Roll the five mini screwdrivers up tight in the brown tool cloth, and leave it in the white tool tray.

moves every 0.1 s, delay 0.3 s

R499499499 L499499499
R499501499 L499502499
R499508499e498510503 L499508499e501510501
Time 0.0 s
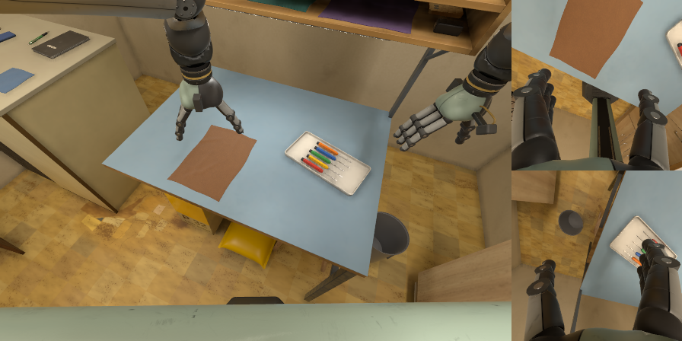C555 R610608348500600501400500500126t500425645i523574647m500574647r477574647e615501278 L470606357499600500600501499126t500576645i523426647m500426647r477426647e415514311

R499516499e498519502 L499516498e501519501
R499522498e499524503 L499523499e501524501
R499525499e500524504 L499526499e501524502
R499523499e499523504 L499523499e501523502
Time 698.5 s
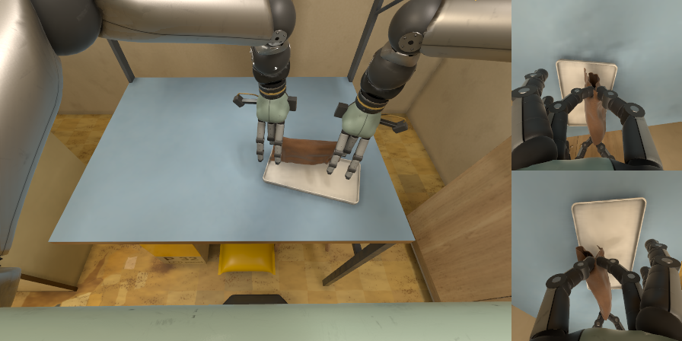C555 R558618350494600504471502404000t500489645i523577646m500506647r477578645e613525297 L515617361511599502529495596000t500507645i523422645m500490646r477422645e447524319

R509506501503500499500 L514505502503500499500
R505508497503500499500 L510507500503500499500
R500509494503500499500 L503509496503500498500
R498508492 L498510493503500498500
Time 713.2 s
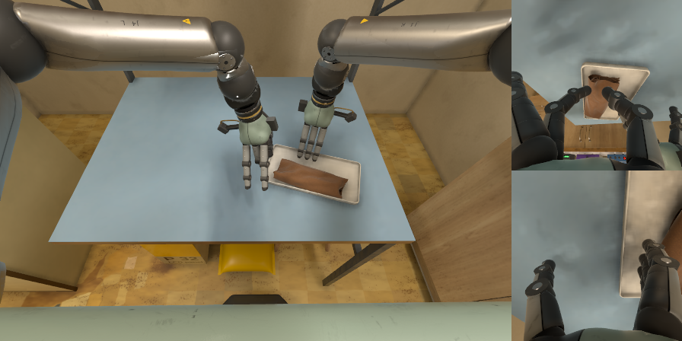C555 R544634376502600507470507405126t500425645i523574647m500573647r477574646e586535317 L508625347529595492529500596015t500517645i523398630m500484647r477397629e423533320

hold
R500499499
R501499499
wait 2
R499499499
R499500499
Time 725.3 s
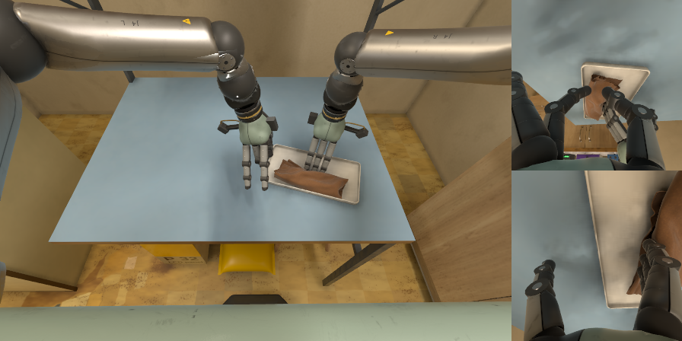C555 R550637364501600505463505407126t500425645i523574646m500574647r477573646e597536312 L508625347529595492529500596015t500517645i523398630m500484647r477397629e423533320

R500502497
hold
R500500498
Rr500501500
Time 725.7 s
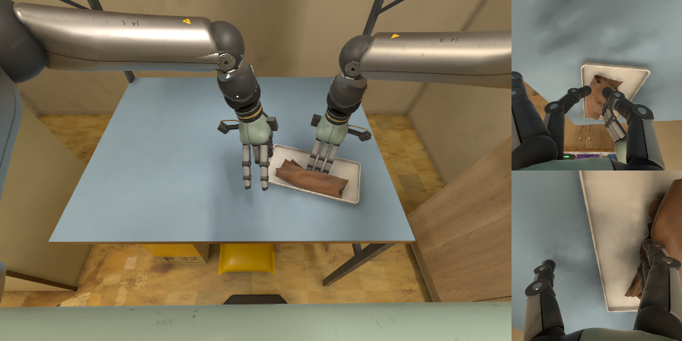C555 R552638363501600506462506408126t500425645i523574646m500574647r477574646e599537311 L508625347529595492529500596015t500517645i523398630m500484647r477397629e423533320

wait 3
R499500499
hold
R500500499i500499500
R500501499
hold
Ri500499501r500500501
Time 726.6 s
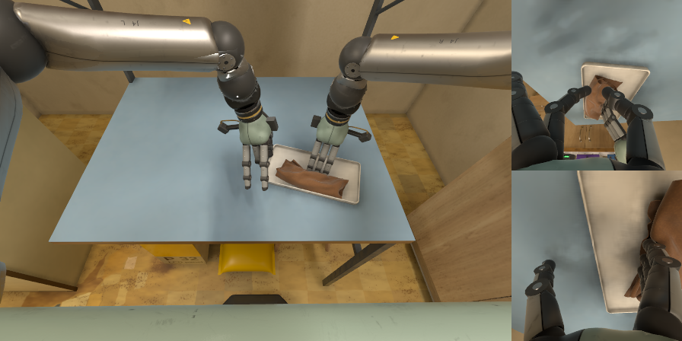C555 R552638363501600505462505408126t500425645i523575646m500574647r477574646e599537311 L508625347529595492529500596015t500517645i523398630m500484647r477397629e423533320

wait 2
R500500500m500499500r500499500
R500500502
R501500505
R502500506i500498501
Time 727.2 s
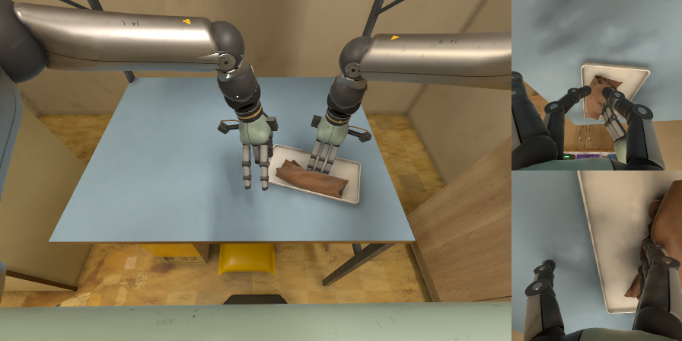C555 R552638363501600505462505408126t500425645i523575647m500574646r477575647e599537311 L508625347529595492529500596015t500517645i523398630m500484647r477397629e423533320

R502500506
R502500506r500498500
R501500505i500497501
hold
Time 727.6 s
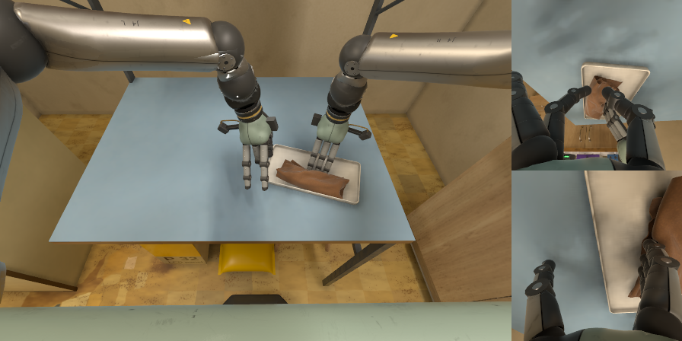C555 R552638365501600505462505408126t500425645i523575646m500574646r477575647e599537312 L508625347529595492529500596015t500517645i523398630m500484647r477397629e423533320

hold
Ri500496501
R500499499m500499501r500499501
R500498500
